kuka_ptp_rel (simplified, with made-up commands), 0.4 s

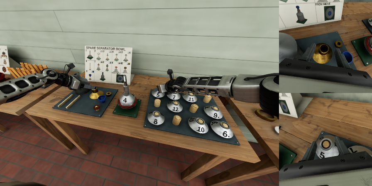R joints 93 11 -123 63 -103 16 37, 665 9 57, 62 45 -64, 59 -81 0, 56. L joints 46 77 -52 79 -65 42 -44, 544 458 91, 67 -35 -65, -46 -89 1, 60. Torso joints 420. Camera 123 20 444, 75 18 -63, 23 -97 0

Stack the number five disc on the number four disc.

R: PTP_REL {A1 0.10, A2 0.07, A3 0.04, A4 0.08, A5 0.10, A6 0.02, A7 -0.12}
R: GRIP(27.8)
